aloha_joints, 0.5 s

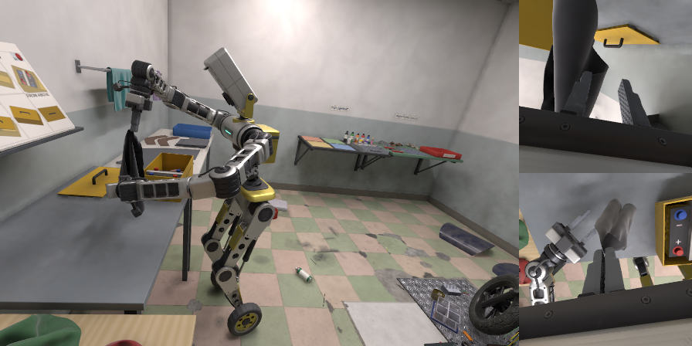R joints 110 0 -76 59 -85 101 -99, 499 52 1184, 17 11 -98, -30 -94 -16, 2. L joints 75 46 -90 75 -23 48 90, 551 108 974, 17 -92 -34, 98 18 0, 36. Torso joints 418. Base. Camera 492 1041 1400, -45 -82 -35, -89 44 13
[1.305, 0.807, -1.570, 1.315, -0.393, 0.831, 1.570, 0.33, 1.922, -0.006, -1.331, 1.029, -1.486, 1.768, -1.735, 0.02, 0.418, 0.000, 0.000, 0.000]

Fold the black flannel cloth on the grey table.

[1.305, 0.807, -1.570, 1.315, -0.393, 0.831, 1.570, 0.33, 1.923, -0.006, -1.331, 1.029, -1.486, 1.768, -1.735, 0.05, 0.418, 0.000, 0.000, 0.000]
